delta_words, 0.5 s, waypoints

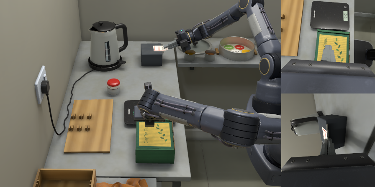R 141 964 1761, -92 38 -11, 38 93 1, 0. L 38 912 1089, 1 82 57, 100 0 -1, 0. Base. Camera 1046, 0 58 81, 100 -1 0

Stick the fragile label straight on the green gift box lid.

R right 6 up 30 near 21 tipleft 1 close 1 L right 0 open 1 B500500500
